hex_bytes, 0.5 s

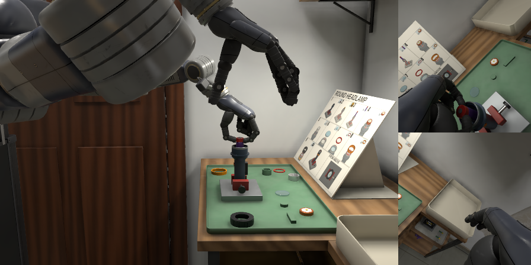R 82 56 581, 0 100 0, 100 0 -1, 96, tips 15 -12 123, 21 106 124, 4 106 125, -13 107 122, -28 104 102. L 110 225 985, 0 100 0, -98 0 22, 8, tips 17 -31 107, 18 -62 108, 6 -45 63, -10 -43 56, -22 -42 51. Base. Camera 372, 0 19 98, 100 2 0

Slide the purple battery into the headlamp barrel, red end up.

800800800800800800000800800800800800800800800800800800800800800800806804851800800800E4380482780C7EB7B081E8008047F28018037FC7F77F67F4800800800
